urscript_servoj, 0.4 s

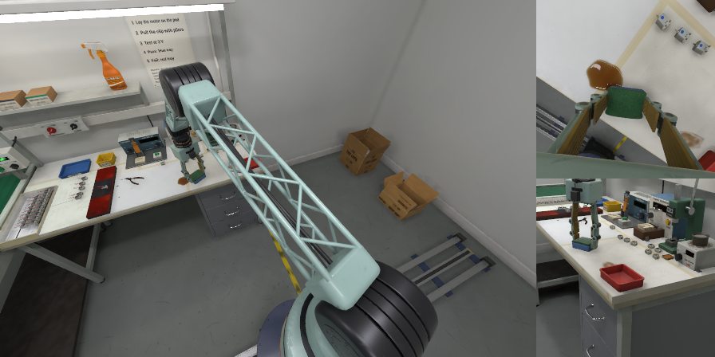R joints -16 71 64 0 46 -14, 986 266 31, 0 0 -100, 49 -87 0, 81. Torso joints 228. Camera 53 179 896, 62 -26 -74, -39 -92 0
servoj([-0.2716, 1.2350, 1.1142, 0.0003, 0.7973, -0.2368])
rq_move(138)
set_torso([0.228])

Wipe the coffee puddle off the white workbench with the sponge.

servoj([-0.3212, 1.2572, 1.0566, -0.0004, 0.8304, -0.1869])
rq_move(141)
